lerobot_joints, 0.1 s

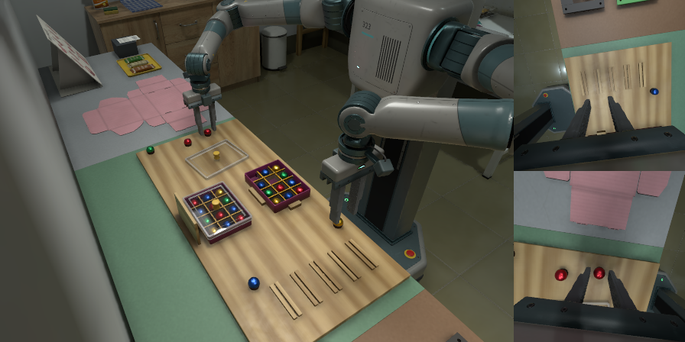R joints 73 63 -87 108 -101 81 -44, 540 -390 41, -1 0 -100, -100 0 1, 42. L joints 110 57 -113 121 -84 79 -28, 511 307 183, 0 0 -100, 100 0 0, 41. Torso joints 691. Base. Camera 965 698 791, -39 -66 -64, -85 53 -3
{"right_j1.pos": 73.2, "right_j2.pos": 63.0, "right_j3.pos": -87.5, "right_j4.pos": 108.3, "right_j5.pos": -101.2, "right_j6.pos": 80.7, "right_j7.pos": -44.1, "right_grip.pos": 33, "left_j1.pos": 109.6, "left_j2.pos": 56.9, "left_j3.pos": -112.7, "left_j4.pos": 120.9, "left_j5.pos": -84.3, "left_j6.pos": 79.4, "left_j7.pos": -28.5, "left_grip.pos": 32, "t1.pos": 690.9, "forward.pos": 0.0, "left.pos": 0.0, "turn_left.pos": 0.0}

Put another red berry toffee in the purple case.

{"right_j1.pos": 73.1, "right_j2.pos": 63.2, "right_j3.pos": -87.5, "right_j4.pos": 108.7, "right_j5.pos": -101.5, "right_j6.pos": 80.3, "right_j7.pos": -43.9, "right_grip.pos": 17, "left_j1.pos": 109.6, "left_j2.pos": 56.9, "left_j3.pos": -112.7, "left_j4.pos": 120.9, "left_j5.pos": -84.3, "left_j6.pos": 79.4, "left_j7.pos": -28.4, "left_grip.pos": 32, "t1.pos": 690.9, "forward.pos": 0.2, "left.pos": 0.0, "turn_left.pos": 0.0}
